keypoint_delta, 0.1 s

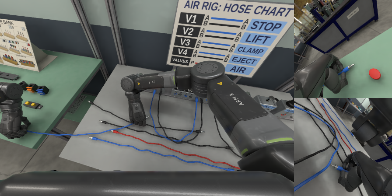R -30 567 250, 0 100 0, 27 0 -96, 0, tips 18 35 106, 20 56 108, 7 44 73, -10 40 65, -21 39 59. L -605 550 185, 0 100 0, 14 0 99, 0, tips 18 -35 107, 19 -56 108, 7 -43 74, -10 -40 66, -21 -39 60. Base. Head 0 54. Camera 1426, 0 82 58, 100 0 0

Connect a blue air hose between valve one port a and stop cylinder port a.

R499500500499500504502500495t501512494i501488493m500500497r500500497l501500497 L500501500500500501500500501t503479486i504518486m500500498r500500497l500500497 B500500500 E499500
